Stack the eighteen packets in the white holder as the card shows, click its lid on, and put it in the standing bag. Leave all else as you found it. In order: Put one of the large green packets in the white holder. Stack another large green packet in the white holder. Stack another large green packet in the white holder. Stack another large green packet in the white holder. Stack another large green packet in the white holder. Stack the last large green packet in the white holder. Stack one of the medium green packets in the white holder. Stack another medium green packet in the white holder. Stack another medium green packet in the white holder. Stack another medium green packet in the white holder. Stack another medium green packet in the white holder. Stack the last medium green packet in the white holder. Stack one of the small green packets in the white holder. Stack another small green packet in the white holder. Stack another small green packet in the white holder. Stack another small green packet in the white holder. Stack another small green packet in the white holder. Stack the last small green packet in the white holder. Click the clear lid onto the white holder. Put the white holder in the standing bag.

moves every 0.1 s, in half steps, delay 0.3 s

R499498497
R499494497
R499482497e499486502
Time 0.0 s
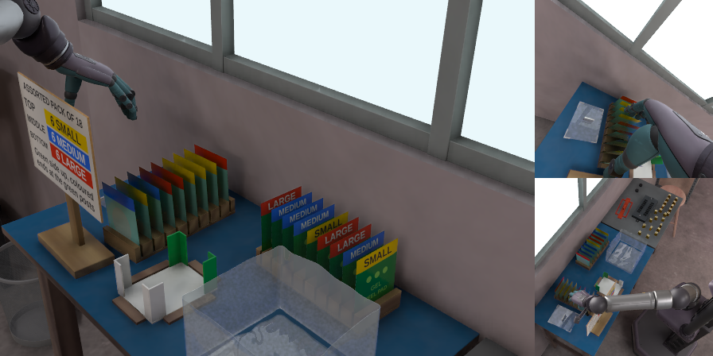C528 R419615531500600500587500549096t515488623i521606624m504606625r487607622l472604602e375560428

R501466498e499470502
R501448496e499452502
R501434496e502444501
R500432496e502442501
R499432497e502444501
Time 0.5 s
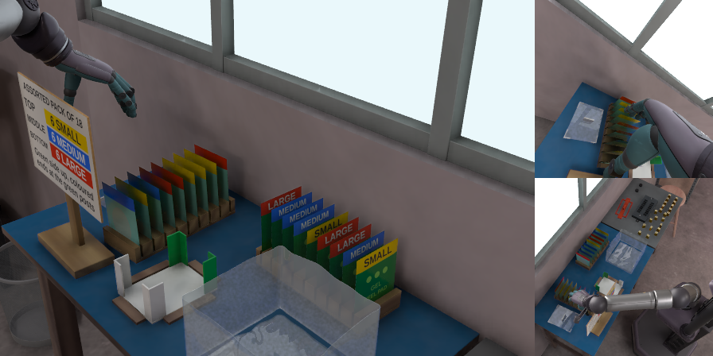C528 R418613531500600500587500549096t515488623i521606624m504606625r487607622l472604602e375559428

R499438497e499446502
R499442497e499446502
R499444497e499446502
R499442497e499446502
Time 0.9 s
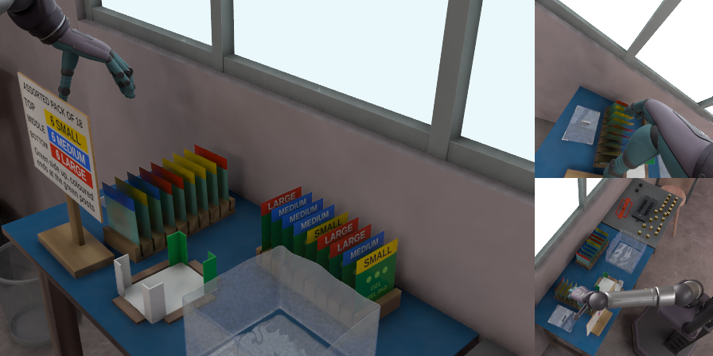C528 R419603531500600500587500549096t515488623i521606624m504606625r487607622l472604602e376550428

R501442498e499446502
R501448498e499446504
R501460498e497450503
hold
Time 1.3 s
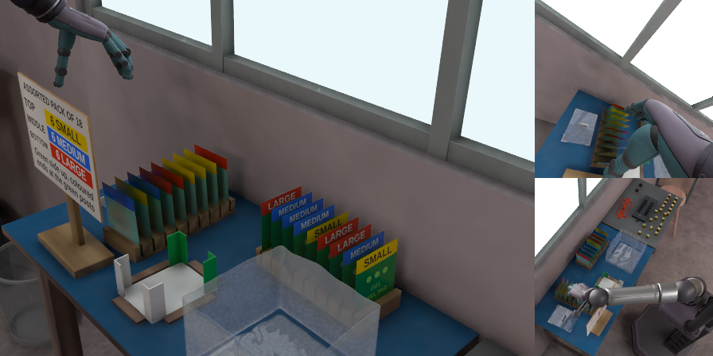C528 R418594531500600500587500549096t515488623i521606624m504606625r487607622l472604602e376541428

hold
R500496496
hold
hold
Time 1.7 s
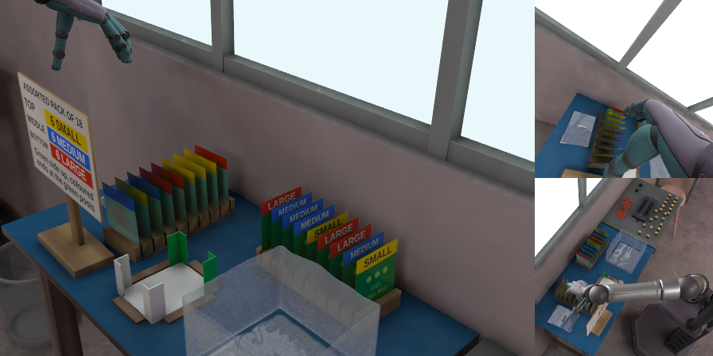C528 R419587531500600500587500549096t515488623i521606624m504606625r487607622l472604602e376533428

B501501500
B508506500
B520514500
B533523500
B543529500
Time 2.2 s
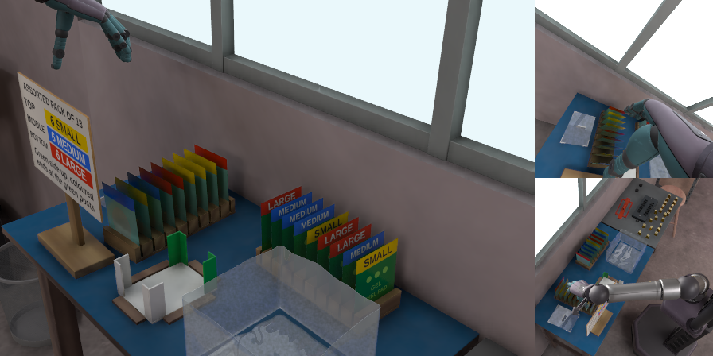C528 R419587531500600500587500549096t515488623i521606624m504606625r487607622l472604602e375532428

B547532499
B546531499
B539527500
B529520500
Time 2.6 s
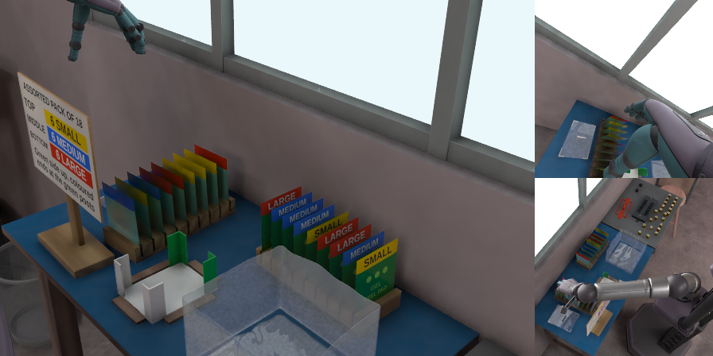C528 R425587544500600500587500549096t515488623i521606624m504606625r487607622l472604602e382532442

B517512500
hold
hold
hold
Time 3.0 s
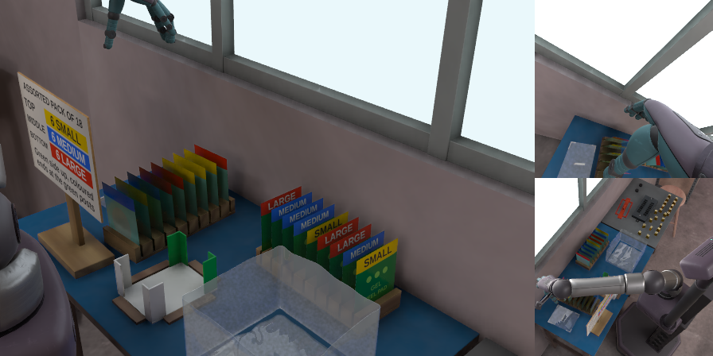C528 R435587564500600500587500548096t515488623i521606624m504606625r487607622l472604602e391532460

hold
hold
hold
hold
